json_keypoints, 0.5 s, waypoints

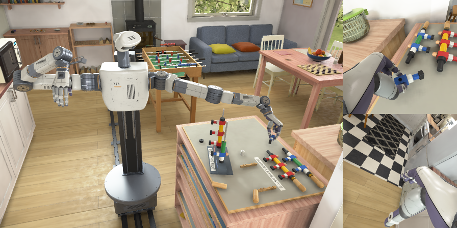R 359 -269 356, 0 0 -100, 100 0 0, 96, tips 15 -12 123, 21 106 124, 4 106 125, -13 107 122, -28 104 102. L 369 881 58, 38 -20 -90, -64 -76 -10, 4, tips 14 -33 124, 16 -60 125, 7 -44 65, -9 -41 57, -21 -40 52. Base. Camera 1567 101 932, -86 11 -49, 12 99 2
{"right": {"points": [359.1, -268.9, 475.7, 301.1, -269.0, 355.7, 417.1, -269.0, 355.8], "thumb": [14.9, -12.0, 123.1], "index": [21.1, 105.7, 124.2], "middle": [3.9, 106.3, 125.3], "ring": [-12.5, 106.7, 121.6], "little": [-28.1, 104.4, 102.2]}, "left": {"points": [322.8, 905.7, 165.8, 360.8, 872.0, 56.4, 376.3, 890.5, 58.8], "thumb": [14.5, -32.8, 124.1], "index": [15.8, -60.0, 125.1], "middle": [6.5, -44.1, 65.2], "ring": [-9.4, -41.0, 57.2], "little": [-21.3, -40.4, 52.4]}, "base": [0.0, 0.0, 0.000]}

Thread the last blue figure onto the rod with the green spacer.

{"right": {"points": [359.8, -269.9, 475.4, 301.8, -269.8, 355.4, 417.8, -269.8, 355.4]}, "left": {"points": [371.7, 832.6, 251.2, 405.0, 792.9, 142.5, 420.4, 806.1, 144.3], "thumb": [18.5, -60.7, 112.1], "index": [20.6, -33.9, 113.0], "middle": [6.5, -44.6, 63.2], "ring": [-10.0, -43.2, 55.7], "little": [-21.5, -41.7, 50.6]}, "base": [-0.1, 0.0, 0.000]}
